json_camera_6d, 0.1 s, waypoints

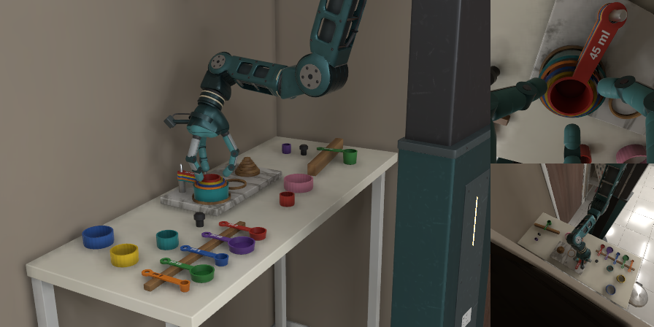R -83 17 1557, 4 95 31, 62 -27 74, 58, tips 0 -37 152, 32 19 152, -32 19 152. Base. Camera 590, -3 -95 -31
{"arm": {"position": [-0.083, 0.017, 1.557], "rotation": [-0.781, -0.168, 0.601, 0.623, -0.266, 0.736], "gripper": 0.058, "thumb": [0.000, -0.037, 0.152], "index": [0.032, 0.019, 0.152], "middle": [-0.032, 0.019, 0.152]}, "base": [0.000, 0.000, 0.000]}

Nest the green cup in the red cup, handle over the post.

{"arm": {"position": [-0.078, 0.006, 1.557], "rotation": [-0.788, -0.173, 0.591, 0.615, -0.267, 0.742], "gripper": 0.058, "thumb": [0.000, -0.037, 0.152], "index": [0.031, 0.018, 0.152], "middle": [-0.032, 0.019, 0.152]}, "base": [0.001, 0.000, 0.001]}
